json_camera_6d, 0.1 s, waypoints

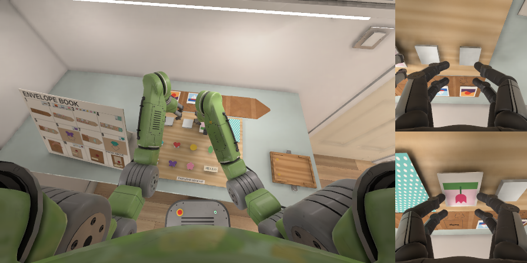R 50 -53 769, 5 17 98, -99 -12 7, 59, tips 18 -37 147, 18 38 147, -18 36 146, -18 -36 146. L -128 -86 752, 3 27 96, -99 -11 6, 46, tips 19 32 147, 18 -30 147, -18 -33 146, -18 32 147. Base. Head 0 60. Camera 681, 0 -50 -87
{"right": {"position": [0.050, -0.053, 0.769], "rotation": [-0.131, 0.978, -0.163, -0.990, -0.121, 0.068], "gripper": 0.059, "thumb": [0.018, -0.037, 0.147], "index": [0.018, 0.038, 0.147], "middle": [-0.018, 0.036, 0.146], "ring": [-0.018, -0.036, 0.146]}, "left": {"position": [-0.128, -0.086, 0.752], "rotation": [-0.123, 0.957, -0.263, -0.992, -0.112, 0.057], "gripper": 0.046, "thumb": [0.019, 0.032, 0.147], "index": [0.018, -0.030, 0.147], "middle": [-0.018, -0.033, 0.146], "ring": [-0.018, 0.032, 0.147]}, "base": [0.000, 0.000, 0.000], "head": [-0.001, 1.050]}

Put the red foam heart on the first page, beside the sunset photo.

{"right": {"position": [0.050, -0.052, 0.769], "rotation": [-0.134, 0.978, -0.161, -0.990, -0.125, 0.066], "gripper": 0.047, "thumb": [0.018, -0.034, 0.146], "index": [0.018, 0.034, 0.146], "middle": [-0.018, 0.034, 0.146], "ring": [-0.018, -0.034, 0.146]}, "left": {"position": [-0.122, -0.065, 0.742], "rotation": [-0.119, 0.960, -0.253, -0.992, -0.106, 0.062], "gripper": 0.043, "thumb": [0.019, 0.028, 0.147], "index": [0.018, -0.028, 0.147], "middle": [-0.018, -0.029, 0.146], "ring": [-0.018, 0.029, 0.147]}, "base": [0.000, 0.000, 0.000], "head": [0.002, 1.033]}
